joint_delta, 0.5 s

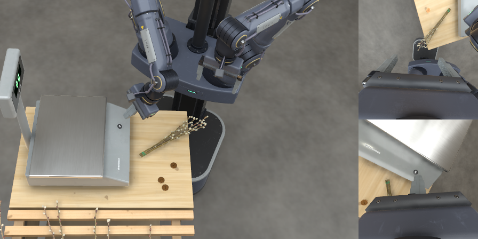R joints -35 40 -2 94 -47 72 87, 474 -86 132, 20 -45 -87, -53 -80 29, 0. L joints -35 3 -8 94 -17 92 28, 352 164 316, 0 0 -100, 0 -100 0, 110. Torso joints 536. Camera 1282 260 1423, -55 -11 -82, -37 92 12

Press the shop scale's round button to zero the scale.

R503539485499482468535500 L500499500501500501501500
